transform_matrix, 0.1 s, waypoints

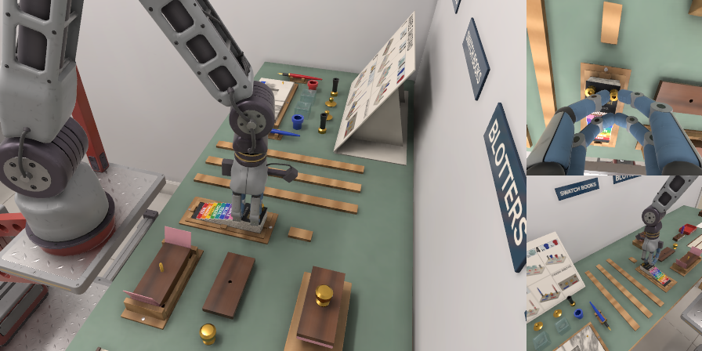R 648 107 906, -6 -1 -100, 17 -99 0, 8, tips 18 -12 146, 18 12 146, -18 6 143, -18 -5 143. Base. Camera 845 -433 1498, -22 73 -65, 96 29 0
matrix: 0.983 0.173 -0.058 0.648 0.172 -0.985 -0.009 0.107 -0.059 -0.001 -0.998 0.906; gripper: 0.008; thumb: 0.018 -0.012 0.146; index: 0.018 0.012 0.146; middle: -0.018 0.006 0.143; ring: -0.018 -0.005 0.143
base: 0.000 0.000 0.000

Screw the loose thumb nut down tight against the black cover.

matrix: 0.903 -0.427 -0.052 0.649 -0.426 -0.904 0.031 0.118 -0.060 -0.006 -0.998 0.906; gripper: 0.000; thumb: 0.018 0.002 0.139; index: 0.018 -0.009 0.136; middle: -0.018 -0.008 0.136; ring: -0.018 0.008 0.136
base: 0.000 0.001 0.000
